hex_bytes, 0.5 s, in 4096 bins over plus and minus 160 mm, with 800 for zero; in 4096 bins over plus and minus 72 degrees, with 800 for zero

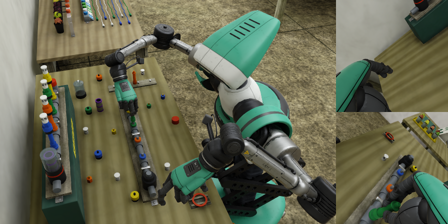R -152 878 990, 2 100 -4, 43 -4 -90, 4, tips 15 35 124, 24 53 126, 6 55 125, -10 43 56, -22 42 51. L 38 729 493, 0 100 0, 96 0 27, 96, tips 15 12 123, 24 -105 124, 6 -106 125, -10 -40 66, -21 -39 59. Base. Camera 1001, 0 67 75, 100 1 0

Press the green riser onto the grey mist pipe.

8038067CB800800800FFF800800800800800800800800800800800800800800800800800800800800800000800800800800800800800800800800800800800800800800800800
